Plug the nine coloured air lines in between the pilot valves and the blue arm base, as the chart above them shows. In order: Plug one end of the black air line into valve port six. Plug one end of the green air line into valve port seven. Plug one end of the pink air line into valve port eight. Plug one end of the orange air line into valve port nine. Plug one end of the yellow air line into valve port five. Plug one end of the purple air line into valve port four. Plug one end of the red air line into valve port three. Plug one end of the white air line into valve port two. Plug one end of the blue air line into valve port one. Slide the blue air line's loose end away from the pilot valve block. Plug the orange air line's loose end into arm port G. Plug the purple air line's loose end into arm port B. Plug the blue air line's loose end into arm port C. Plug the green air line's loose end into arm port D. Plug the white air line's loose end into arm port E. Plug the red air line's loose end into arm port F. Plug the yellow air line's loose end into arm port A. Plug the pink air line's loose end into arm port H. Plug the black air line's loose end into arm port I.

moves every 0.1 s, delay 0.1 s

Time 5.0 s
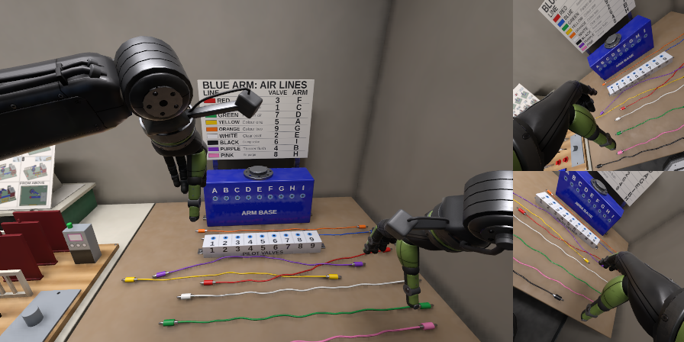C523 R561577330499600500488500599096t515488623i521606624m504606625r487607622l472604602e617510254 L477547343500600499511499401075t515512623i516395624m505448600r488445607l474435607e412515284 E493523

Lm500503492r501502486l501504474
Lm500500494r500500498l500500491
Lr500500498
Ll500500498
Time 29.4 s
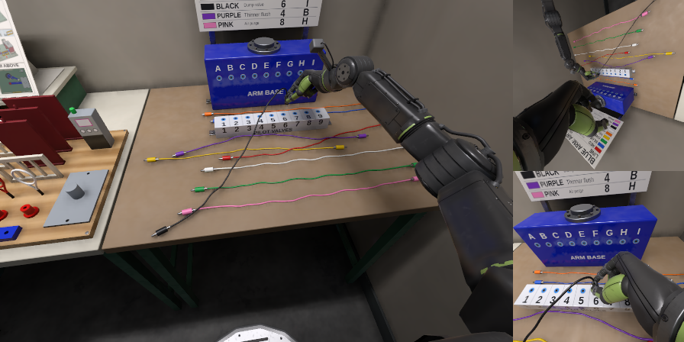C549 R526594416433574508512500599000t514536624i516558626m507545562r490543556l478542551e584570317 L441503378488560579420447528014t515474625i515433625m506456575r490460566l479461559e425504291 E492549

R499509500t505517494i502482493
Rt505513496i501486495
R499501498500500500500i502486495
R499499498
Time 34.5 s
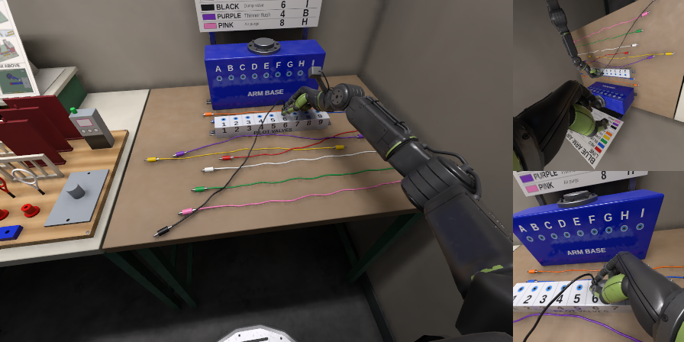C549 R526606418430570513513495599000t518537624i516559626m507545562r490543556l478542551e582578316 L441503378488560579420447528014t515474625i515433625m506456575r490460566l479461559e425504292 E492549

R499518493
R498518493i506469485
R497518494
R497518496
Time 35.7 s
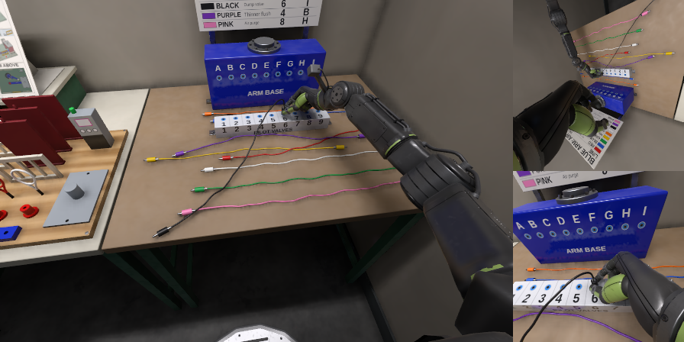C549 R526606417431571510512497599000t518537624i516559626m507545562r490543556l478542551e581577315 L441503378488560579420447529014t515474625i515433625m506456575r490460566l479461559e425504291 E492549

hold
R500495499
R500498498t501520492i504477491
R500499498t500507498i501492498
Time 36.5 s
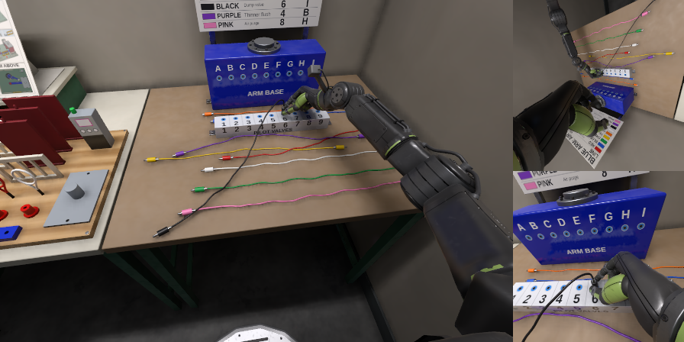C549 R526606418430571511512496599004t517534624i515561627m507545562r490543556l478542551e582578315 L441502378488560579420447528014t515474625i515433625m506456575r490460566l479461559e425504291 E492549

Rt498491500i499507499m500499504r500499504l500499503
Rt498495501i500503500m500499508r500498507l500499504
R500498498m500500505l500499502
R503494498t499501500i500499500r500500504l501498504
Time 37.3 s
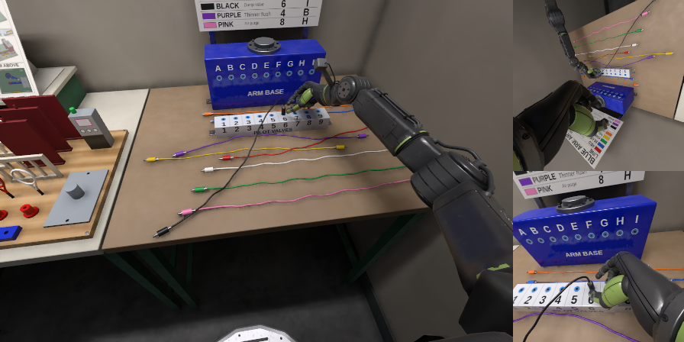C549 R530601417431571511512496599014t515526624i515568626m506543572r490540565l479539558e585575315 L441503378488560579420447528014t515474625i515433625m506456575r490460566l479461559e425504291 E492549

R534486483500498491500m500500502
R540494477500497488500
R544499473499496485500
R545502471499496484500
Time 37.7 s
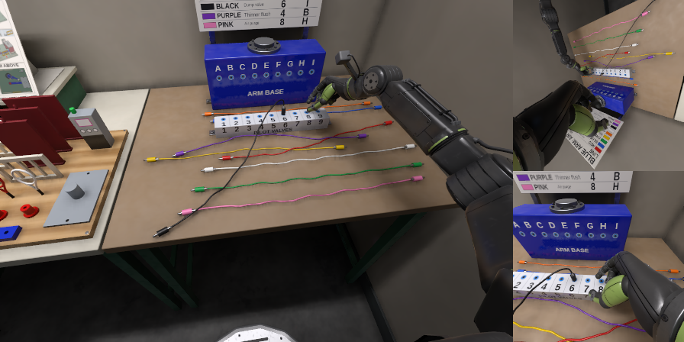C549 R546597409441580510509495599014t515526624i515568626m506543574r490541566l478539560e597572310 L441502378488560579420447528014t515474625i515433625m506456575r490460566l479461559e425504291 E492549

R545503471499496484500
R545504471499495483500
R546503472499495483500
R545503472499496483500e525487476
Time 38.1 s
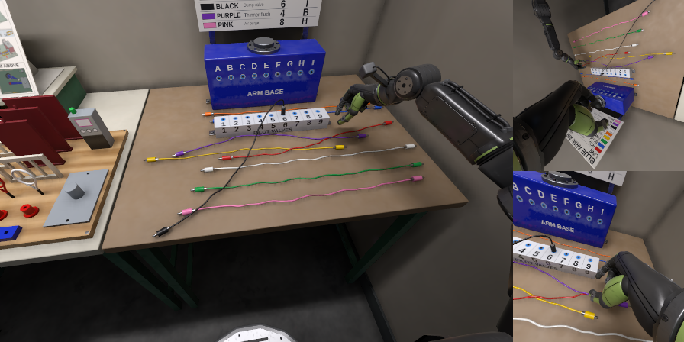C549 R567599397463593506501494600014t515526624i515568626m506543574r490541566l478539560e610569300 L441502378488560579420447528014t515474625i515433625m506456575r490460566l479461559e425504291 E492549

R545504471499496483500
R545503471499496484500
R545503471499496484500
R545504471499496483500
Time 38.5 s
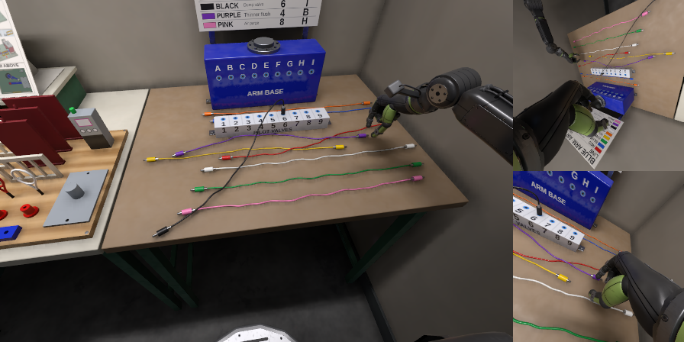C549 R587601385486599504495495600014t515526624i515568626m506543574r490541566l478539560e621563289 L441502378488560579420447528014t515474625i515433625m506456575r490460566l479461559e425504292 E492549

R545504471499496483500
R544504471499496484500
R541506473500496485500
R532511479500497488500
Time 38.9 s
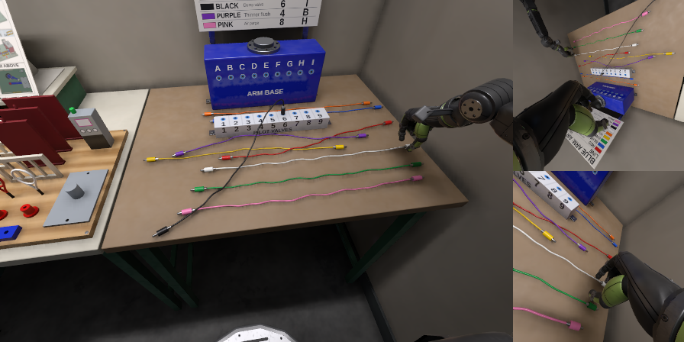C549 R608604374510599503488498599014t515526624i515568626m506543574r490541566l478539560e628558277 L441502378488560579420447528014t515474625i515433625m506456575r490460566l479461559e425504292 E492549

R522515485499498491500
R511514492
R503510497
R499505499
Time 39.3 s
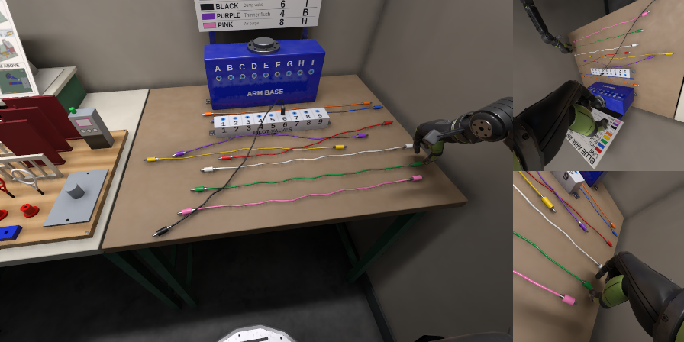C549 R616610369521598503486500599014t515526624i515568626m506543574r490541566l478539560e631555270 L441502378488560579420447528014t515474625i515433625m506456575r490460566l479461559e425504292 E492549

hold
hold
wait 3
R499498500
hold
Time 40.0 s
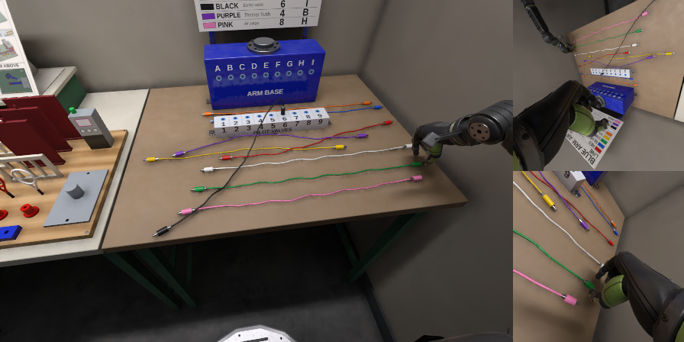C549 R616611369521598503486500599014t515526624i515568626m506543574r490541566l478539560e631556270 L441502378488560579420447528014t515474625i515433625m506456575r490460566l479461559e425504292 E492549

hold
R499499499
hold
R499499499501500499500
R499500499501500495500
R498501499501500491500
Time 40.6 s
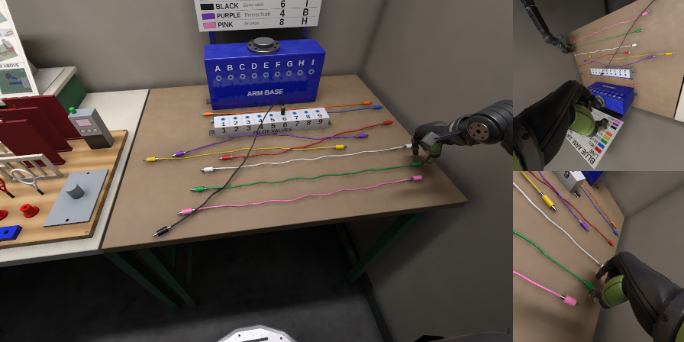C549 R616611369521598503486500599014t515526624i515568626m506543574r490541566l478539560e631556271 L441502378488560579420447528014t515474625i515433625m506456575r490460566l479461559e425504292 E492549

R496504499502500487500
R496505500503501483500
R496506500503501482500
R496506500503501482500
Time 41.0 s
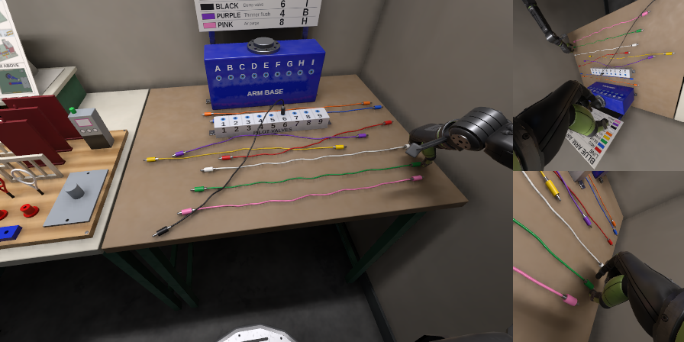C549 R616613369538592505486500599014t515526624i515568626m506543574r490541566l478539560e630558272 L441502378488560579420447528014t515474625i515433625m506456575r490460566l479461559e425504292 E492549

R497507499502500481500
R497509499502500481500
R497510499502500483500e493510512
R497510499502500486500
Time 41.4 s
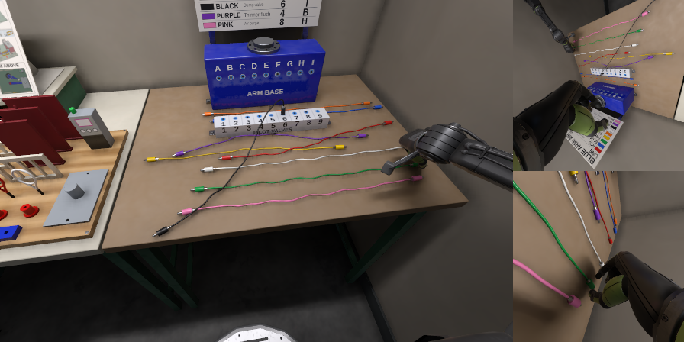C549 R616616369562578508487500599014t515526624i515568626m506543574r490541566l478539560e628563277 L441502378488560579420447528014t515474625i515433625m506456575r490460566l479461559e425504292 E492549

R498507500502500491500
R498506499501500496500
R500503498
hold
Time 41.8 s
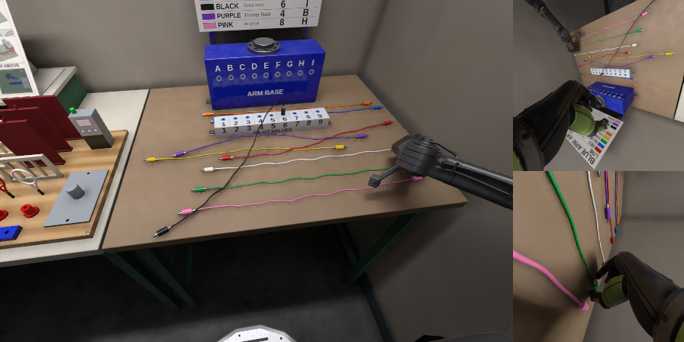C549 R616620370572568510488499599014t514526624i515568626m506543574r490541566l478539560e626566280 L441503378488560579420447528014t515474625i515433625m506456575r490460566l479461559e425504292 E492549

R500502498499500500500
Ri501499500
R500502499t501503501i501493500
Ri501494500
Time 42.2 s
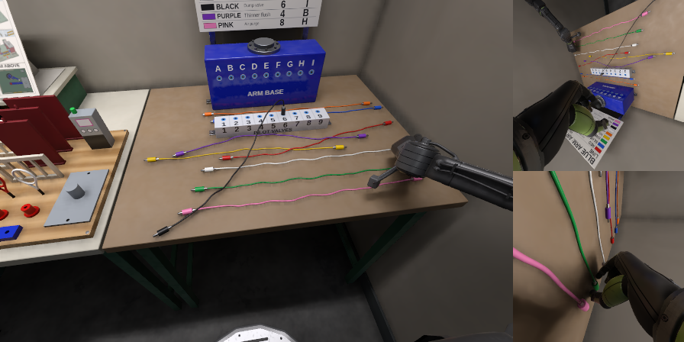C549 R616620370573568510488499599014t514527624i515568626m506543574r490541566l478539560e626566280 L441503378488560579420447528014t515474625i515433625m506456575r490460566l479461559e425504292 E492549

Rt501505500i501493500
Rt501506499i501491499
Rt501506499i501491499
Ri502490499
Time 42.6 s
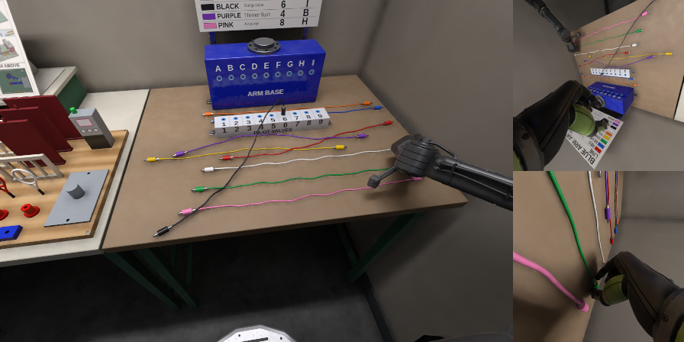C549 R616619370573568510487499599007t515532624i515564627m506543574r490541566l478539560e626566280 L441503378488560579420447528014t515474625i515433625m506456575r490460566l479461559e425504292 E492549

Rt500503500i501491499
Rt500503500i501490499
Rt500499500i501492498
Rt501509497i503484494m500500499r500500499l501500499
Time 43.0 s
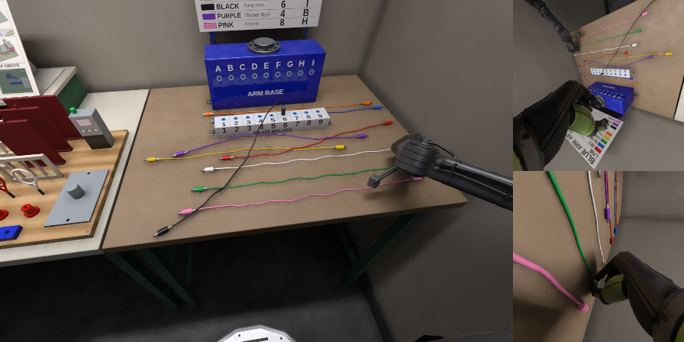C549 R616619370573568510487499599003t515535624i515561627m506543574r490541566l478539560e626566280 L441503378488560579420447528014t515474625i515433625m506456575r490460566l479461559e425504292 E492549

Rt503520492i505475489m500500497r500500497l501500497
Rt504528488i506470486
Ri506471486m500500497r500500497l501500497
Rm500500497r500500497l501501497
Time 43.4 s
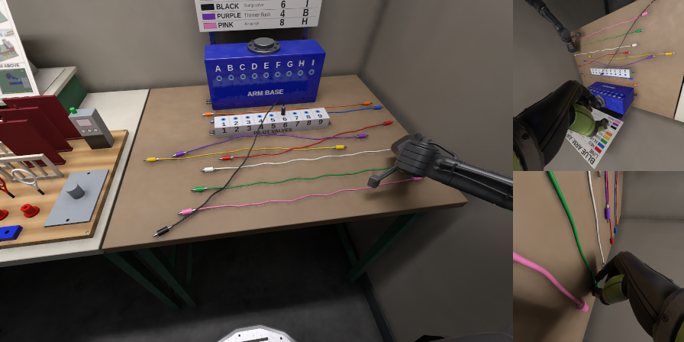C549 R616619370573568510487499599000t515536624i516558626m506544571r490540563l479539557e626566280 L441503378488560579420447528014t515474625i515433625m506456575r490460566l479461559e425504292 E492549

Rt503526489m500500497
Rm500500497r500500497l500500498
Rm500500497r500501497l500500498
hold
R500498497m500500497r500501497l500501498
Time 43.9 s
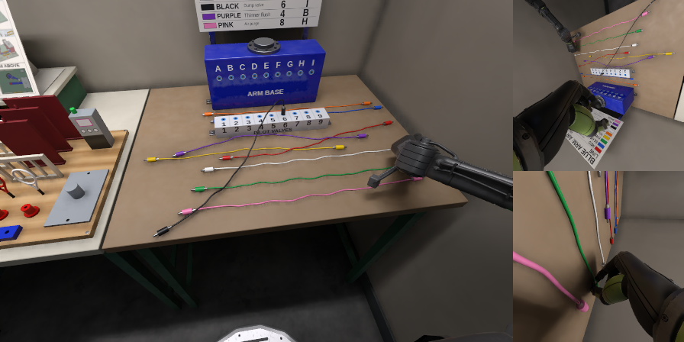C549 R616619370573568510487499599000t515536624i516558626m506544567r490541559l479539553e626566280 L441503378488560579420447528014t515474625i515433625m506456575r490460566l479461559e425504292 E492549

R500492497
R499482499499500501500m500500497r500501498
R495474502500500503500t502519493i504478491m500501498l500501499
R487475507500501507500t501511496i502485495m500501498r500501499
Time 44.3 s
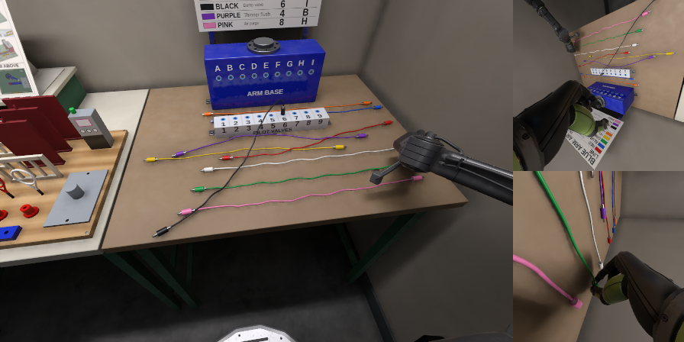C549 R616615370572569509487500599000t515536624i516558626m506544564r490542557l478540552e626565279 L441503378488560579420447528014t515474625i515433625m506456575r490460566l479461559e425504292 E492549

R479480513500502512500r500501499l500501499
R472486518500502516500
R469488520500502518500i503486495
R468489520500503519500
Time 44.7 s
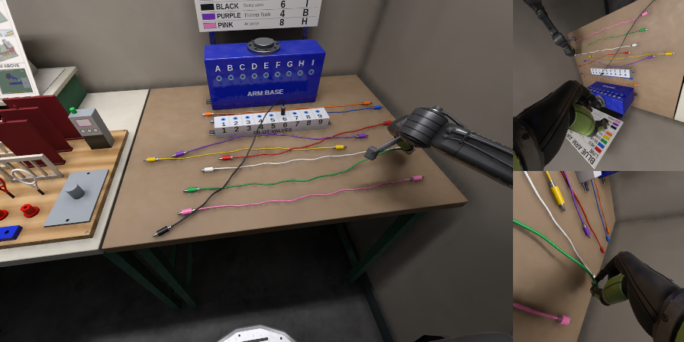C549 R606608376558581508490498599002t515534624i516558626m506545563r490543556l478542551e624564284 L441503378488560579420447528014t515474625i515433625m506456575r490460566l479461559e425504292 E492549

R468489520500503519500
R468490520501502519500
R468490520501502519500
R468490520501503519500t502513496i501486495e484503519
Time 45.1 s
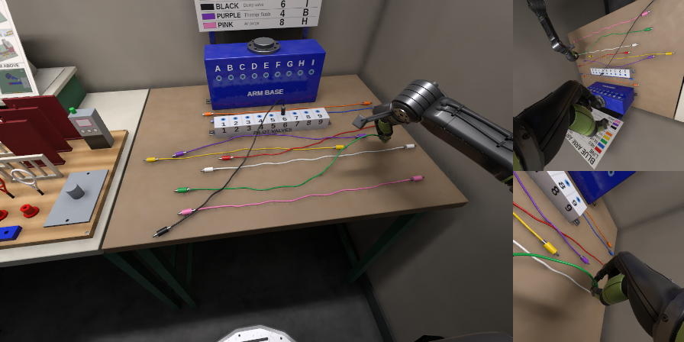C549 R591605385533594506494496600002t515534624i517557626m506545563r490543556l478542551e618567292 L441503378488560579420447528014t515474625i515433625m506456575r490460566l479461559e425504292 E492549

R468491520500503519500e484501518
R468491520500502519500
R468491520501502519500
R468491520501502519500
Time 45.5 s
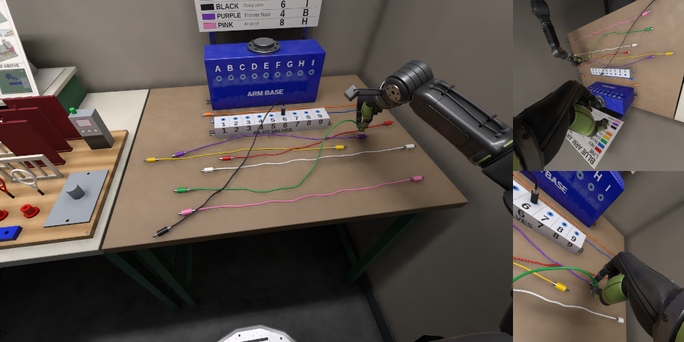C549 R577602394505600505499495600002t515534624i516557626m506545563r490543556l478542551e611568299 L441503378488560579420447528014t515474625i515433625m506456575r490460566l479461559e425504291 E492549

R468491520501502519500
R468491520501503519500
R468492520500503519500
R468492520500502519500
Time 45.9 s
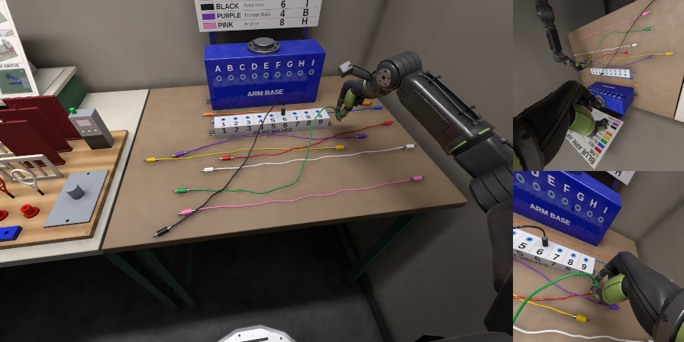C549 R562598403477597506505495600002t515534624i516557626m506545563r490543556l478542551e603570306 L441503378488560579420447528014t515474625i515433625m506456575r490460566l479461559e425504291 E492549

R468492519501502519500
R468492519501503519500t503515495i502485495
R468493519501503519500t503514496i502487496
R469494519501503518500i502487495
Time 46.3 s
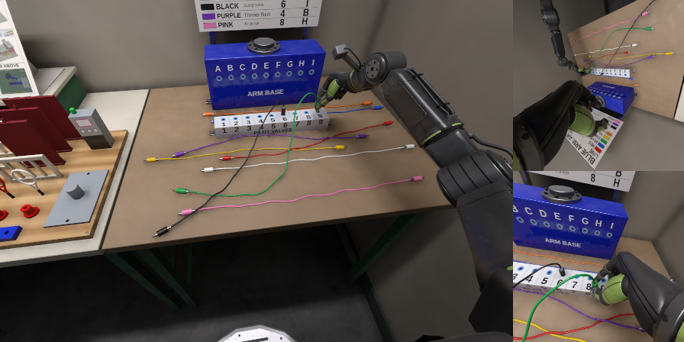C549 R548595412450586507509497600002t516534624i516557626m506545563r490543556l478542551e593572312 L441503378488560579420447528014t515474625i515433625m506456575r490460566l479461559e425504291 E492549

R471497517500502517500t502516495i503483494
R478504512500502513500t501514495i503485494
R486510507501501508500t501513496i502486495
R494511502
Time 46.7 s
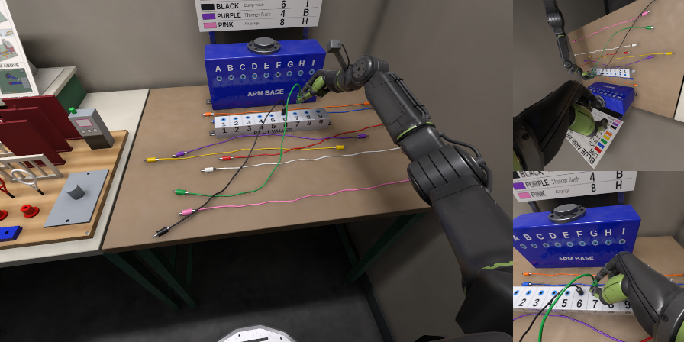C549 R536595419433574508512500599002t516535624i516558626m506545563r490543556l478542551e583573316 L441503378488560579420447528014t515474625i515433625m506456575r490460566l479461559e425504291 E492549

R498508499
R499504499
hold
L499500498
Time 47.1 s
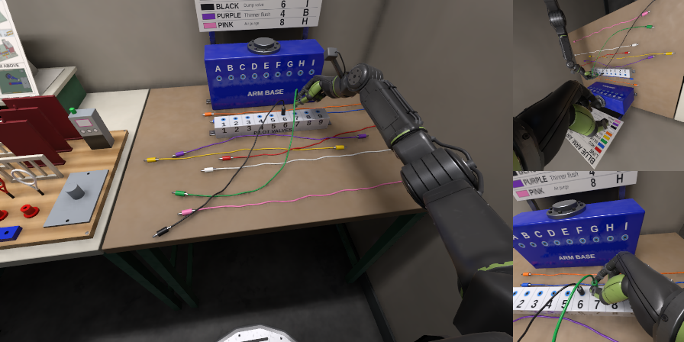C549 R535599420431572509512500599002t516535624i516558626m506545563r490543556l478542551e580575317 L441503378488560579420447528014t515474625i515433625m506456575r490460566l479461559e425504291 E492549

R500498498
hold
hold
hold
hold
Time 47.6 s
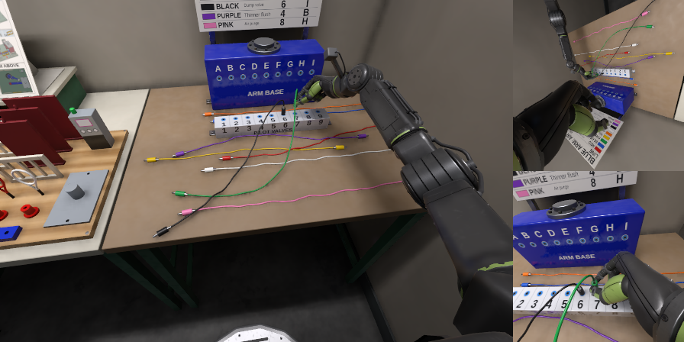C549 R535599420432572509512499599002t516535624i516558626m506545563r490543556l478542551e580575317 L441503378488560579420447528014t515474625i515433625m506456575r490460566l479461559e425504291 E492549

hold
R500499497
hold
hold
Rt500513495
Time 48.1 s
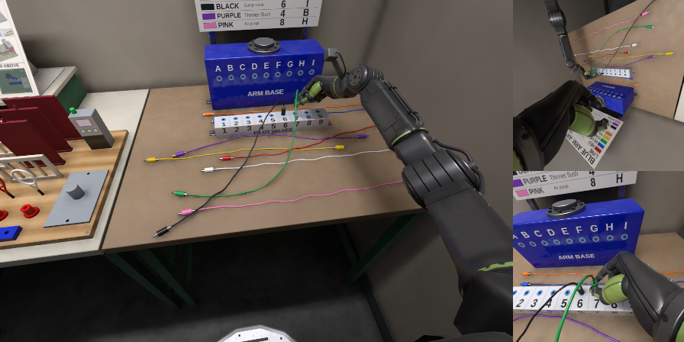C549 R536599419432572509512499599002t516535624i516558626m506545563r490543556l478542551e581576316 L441503378488560579420447528014t515474625i515433625m506456575r490460566l479461559e425504291 E492549

R499498499
R499500499
R500502498
R500505497
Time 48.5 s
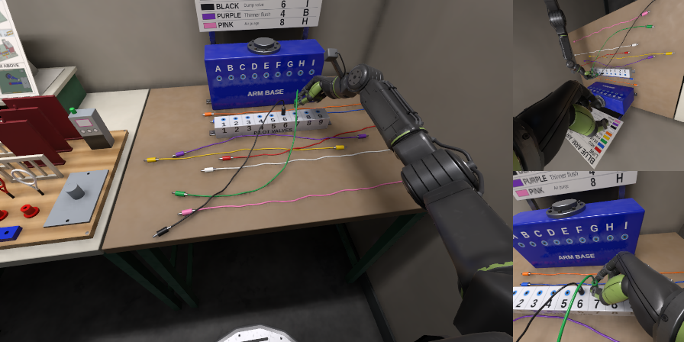C549 R536599419432572509512499599002t516535624i516558626m506545563r490543556l478542551e581575316 L441503378488560579420447528014t515474625i515433625m506456575r490460566l479461559e425504291 E492549

R500505498
R500504499
R499503499
R499504498
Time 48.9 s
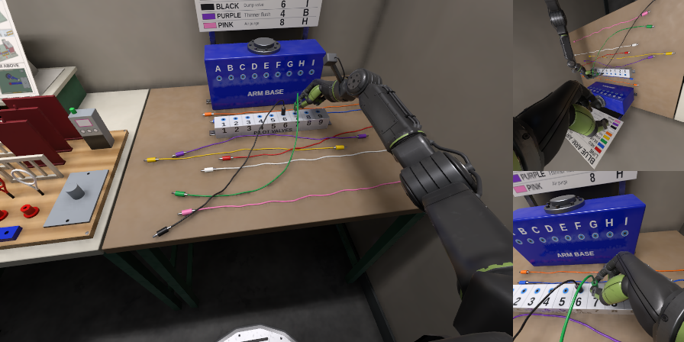C549 R536602419432572509512499599002t516535624i516558626m506545563r490543556l478542551e580577316 L441503378488560579420447528014t515474625i515433625m506456575r490460566l479461559e425504291 E492549

R499505497
R500504498
Rt501515496i503485495
Rt501517494i503482493
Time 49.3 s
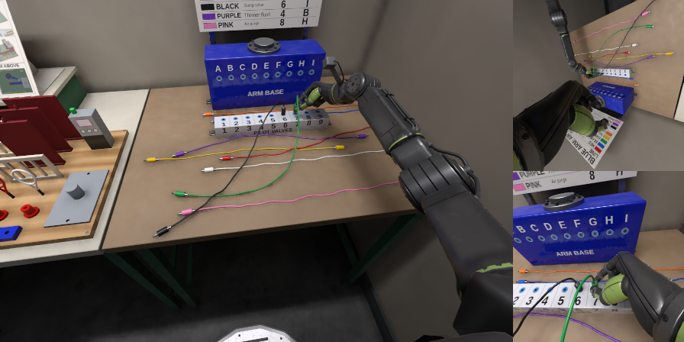C549 R536604419431572509512499599002t516535624i516558626m506545563r490543556l478542551e580578316 L441503378488560579420447528014t515474625i515433625m506456575r490460566l479461559e425504291 E492549

Rt501520493i504479492
Rt501522491i504476490
R499501498t501525489i503474488
Rt502528488i500472486
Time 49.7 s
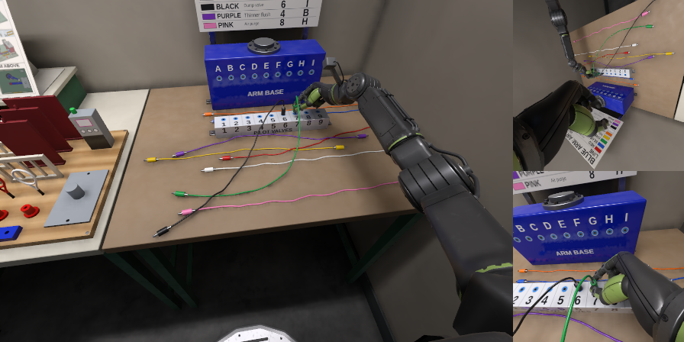C549 R536604419431572509512499599001t516535624i519557627m506545563r490543556l478542551e580578316 L441503378488560579420447528014t515474625i515433625m506456575r490460566l479461559e425504292 E492549

Rt503527488
Rt504526488
hold
hold
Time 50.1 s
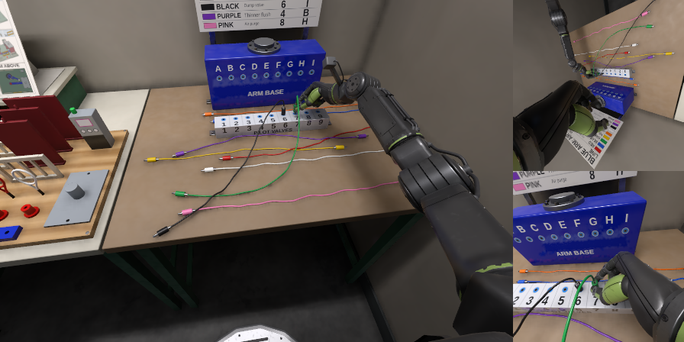C549 R536604419431572509512499599001t515536623i516557626m506545563r490543556l478542551e580578316 L441503378488560579420447528014t515474625i515433625m506456575r490460566l479461559e425504292 E492549

R500509496
R500515495
R500518495
R500519495
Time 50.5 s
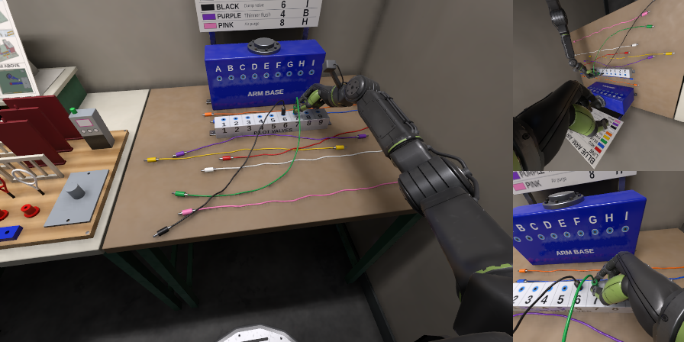C549 R536605419431572510512498599000t516536623i517558626m506545563r490543556l478542551e580579316 L441503378488560579420447528014t515474625i515433625m506456575r490460566l479461559e425504292 E492549

R500519494
R500516494
R499517493t502523490i505468484
R498517493
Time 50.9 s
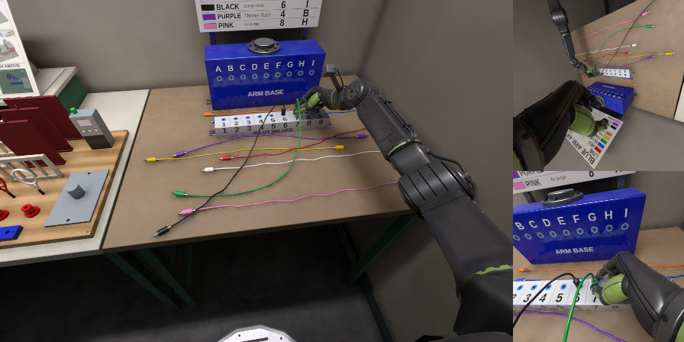C549 R536607419431571511512497599000t517538622i517560627m506545563r490543556l478542551e581580315 L441503378488560579420447528014t515474625i515433625m506456575r490460566l479461559e425504292 E492549

R498518494
R497518495
R498517496
R499513497
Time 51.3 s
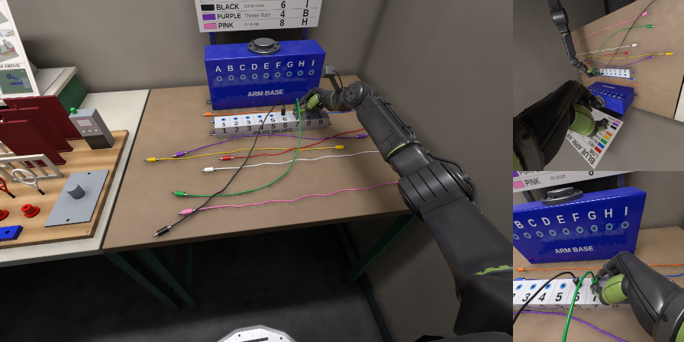C549 R536608419431571511513497599000t518538622i517560627m506545563r490543556l478542551e581581315 L441503378488560579420447528014t515474625i515433625m506456575r490460566l479461559e425504292 E492549

R500502500
R500491502e499488505
R500490501
R500491500t502521492i505473488
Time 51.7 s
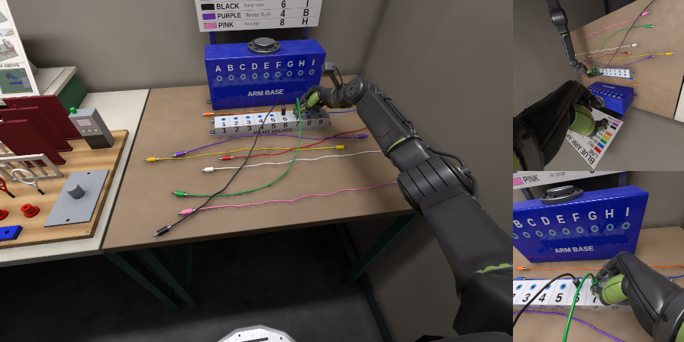C549 R536606419432573508512500599000t516536623i516558626m506545563r490543556l478542551e580578316 L441503378488560579420447528014t515474625i515433625m506456575r490460566l479461559e425504292 E492549

Rt503524490i505472486
Rt503526489i506471486
hold
R500496498t504527488
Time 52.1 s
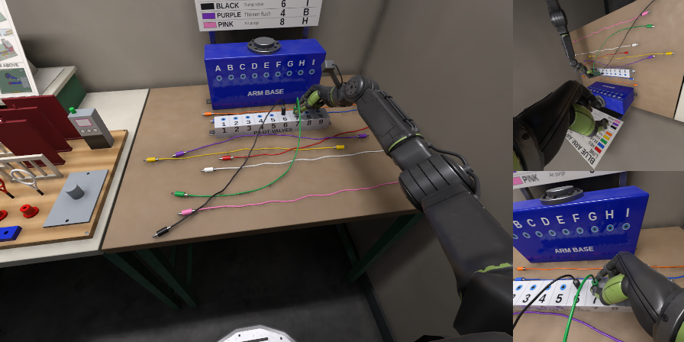C549 R536606419432573508512500599001t515536623i516558626m506545563r490543556l478542551e580578315 L441503378488560579420447528014t515474625i515433625m506456575r490460566l479461559e425504291 E492549

R500499498t503521492i504478491
Rt501507498i501492498
R500499498t500499500i500501500
Rt500497500i499503500
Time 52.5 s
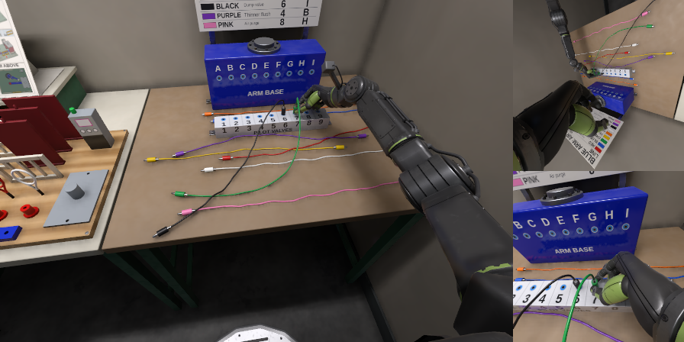C549 R536606419432572509512499599002t515535624i516559627m506545563r490543556l478542551e581578315 L441502378488560579420447528014t515474625i515433625m506456575r490460566l479461559e425504291 E492549

Rt500495500i500504499
Rt500490500i499510499m500499505r500500503l500499504
Rt500492500i499508499m500499504r500499504l500499503
Rt500497501i500504500m500499508r500498507l501498506
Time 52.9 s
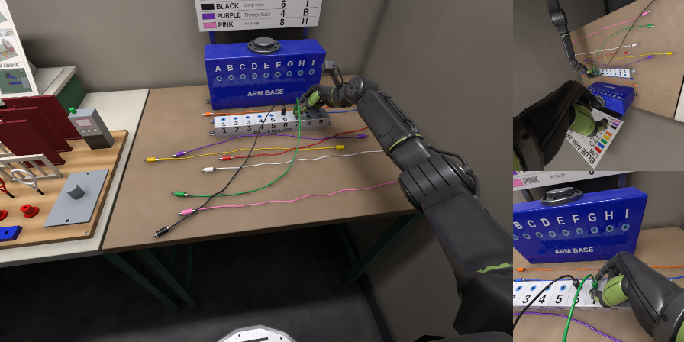C549 R536606419432572509512499599013t515527624i515566626m506544565r490543557l478541553e580578316 L441503378488560579420447528014t515474625i515433625m506456575r490460566l479461559e425504291 E492549

R500499498m500500504r500499504l500500503
R502495498i500499500m500501504r499501503l500501503
R506489497m500500502r500500502l500500502
R512481496m500500502r500500502
